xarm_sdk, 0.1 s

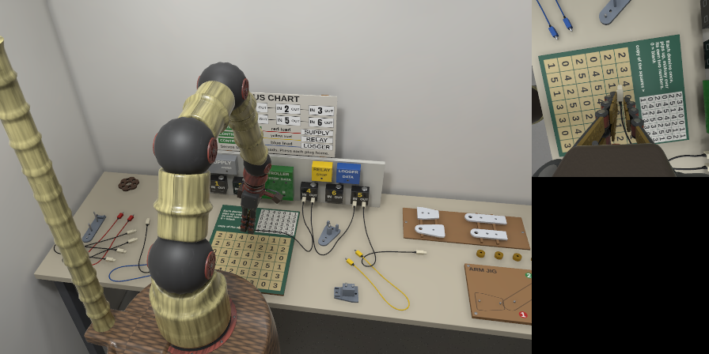R 573 64 88, 0 18 -98, 100 -1 0, 12. Base. Camera -543 -373 1264, 74 24 -63, 27 -96 -5
arm.set_servo_cartesian([573.0, 64.3, 87.8, 179.9, -10.1, 89.2])
arm.set_gripper_position(76)
base.move(0.0, 0.0, 0.0)

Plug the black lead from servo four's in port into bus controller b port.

arm.set_servo_cartesian([590.0, 56.5, 88.7, 180.1, -10.1, 79.4])
arm.set_gripper_position(0)
